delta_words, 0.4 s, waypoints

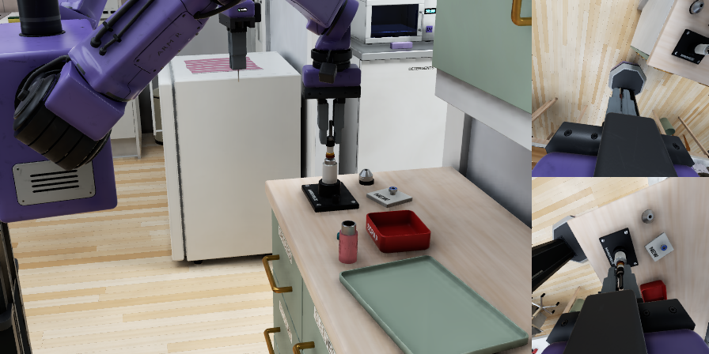R 108 346 1084, 0 100 1, 100 0 2, 14. L -60 250 1271, 0 100 0, 29 0 -96, 5. Base. Camera 467, -1 36 93, 100 2 0

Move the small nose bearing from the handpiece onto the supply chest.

R down 15 tipaway 0 close 14 L right 1 down 1 tipaway 0 close 5 B500500500
